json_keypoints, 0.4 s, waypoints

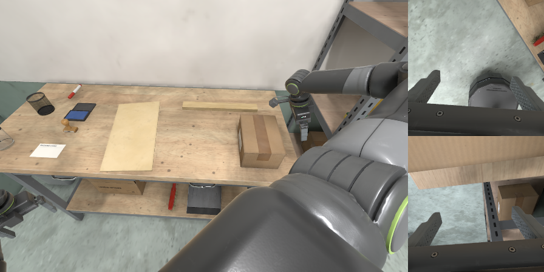R 250 -691 1056, -26 -24 -93, 68 -73 -1, 110. L 641 234 938, 0 0 -100, 0 -100 0, 110. Camera 114 -56 1585, 50 -44 -75, -66 -75 0
{"right": {"points": [282.1, -662.8, 1167.8, 206.0, -643.9, 1056.1, 294.9, -738.7, 1055.1]}, "left": {"points": [640.9, 233.9, 1058.4, 640.7, 169.1, 938.3, 640.6, 299.1, 938.5]}}

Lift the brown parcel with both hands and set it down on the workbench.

{"right": {"points": [274.8, -665.7, 1158.4, 194.1, -648.2, 1049.7, 284.5, -741.5, 1045.4]}, "left": {"points": [641.2, 233.9, 1058.0, 641.1, 169.0, 938.0, 641.0, 299.0, 938.1]}}
